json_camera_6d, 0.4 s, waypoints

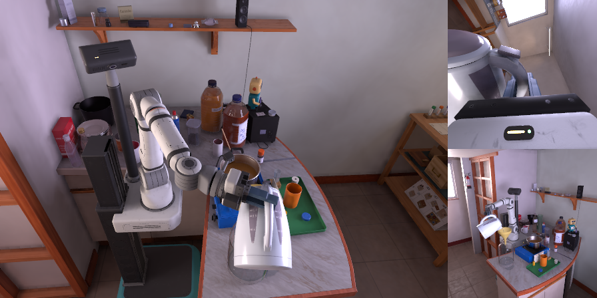R 118 133 704, 94 31 -15, 9 -64 -76, 21. Base. Camera 2037, 4 -77 -63
{"arm": {"position": [0.118, 0.133, 0.704], "rotation": [0.337, -0.700, 0.629, 0.089, -0.642, -0.762], "gripper": 0.021}, "base": [0.000, 0.000, 0.000]}

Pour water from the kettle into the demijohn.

{"arm": {"position": [0.117, 0.126, 0.704], "rotation": [0.336, -0.686, 0.646, 0.082, -0.662, -0.745], "gripper": 0.000}, "base": [0.000, 0.000, 0.000]}
